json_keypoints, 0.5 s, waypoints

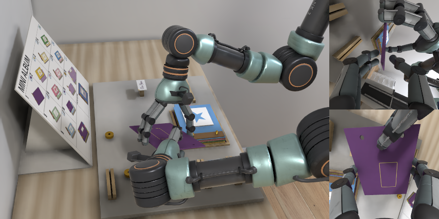R 502 -137 925, 15 30 -94, 93 27 23, 119, tips 0 -69 146, 12 67 147, -12 67 147. L 490 -79 938, -41 -82 -39, -18 -35 92, 22, tips 0 20 145, 12 -19 146, -12 -19 146. Base. Camera 669 601 1554, -17 -79 -59, -98 19 3
{"right": {"points": [484.9, -173.2, 1038.3, 437.4, -155.9, 909.2, 567.3, -117.8, 941.5], "thumb": [0.0, -69.1, 146.2], "index": [11.5, 67.2, 147.1], "middle": [-11.5, 67.1, 147.1]}, "left": {"points": [538.8, 19.5, 984.7, 486.0, -86.7, 956.9, 493.4, -72.0, 918.3], "thumb": [0.0, 20.3, 144.8], "index": [11.5, -18.9, 146.2], "middle": [-11.5, -18.7, 146.1]}, "base": [0.0, 0.0, 0.000]}

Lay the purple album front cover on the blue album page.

{"right": {"points": [456.6, -215.9, 1025.2, 412.2, -199.7, 898.5, 530.7, -169.7, 922.0], "thumb": [0.0, -43.5, 149.6], "index": [11.5, 47.4, 150.3], "middle": [-11.5, 47.3, 150.3]}, "left": {"points": [558.3, 61.1, 1003.4, 505.4, -45.4, 976.3, 513.2, -30.3, 936.5], "thumb": [0.0, 20.9, 144.8], "index": [11.5, -19.7, 146.2], "middle": [-11.5, -19.4, 146.1]}}
